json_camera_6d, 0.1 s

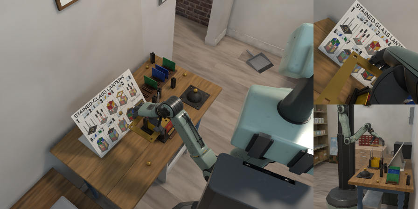R -42 96 1252, 3 57 82, -81 -46 35, 115, tips 20 -27 140, 28 136 143, 6 135 145, -16 135 140. Base. Camera 1285, 1 -61 -79
{"arm": {"position": [-0.042, 0.096, 1.252], "rotation": [-0.582, 0.674, -0.454, -0.812, -0.463, 0.354], "gripper": 0.115, "thumb": [0.020, -0.027, 0.140], "index": [0.028, 0.136, 0.143], "middle": [0.006, 0.135, 0.145], "ring": [-0.016, 0.135, 0.140]}, "base": [0.000, 0.000, 0.000]}

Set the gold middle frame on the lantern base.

{"arm": {"position": [-0.021, 0.050, 1.265], "rotation": [-0.583, 0.667, -0.464, -0.812, -0.465, 0.352], "gripper": 0.115, "thumb": [0.017, -0.014, 0.144], "index": [0.027, 0.121, 0.148], "middle": [0.006, 0.127, 0.146], "ring": [-0.015, 0.131, 0.141]}, "base": [0.000, 0.000, 0.000]}
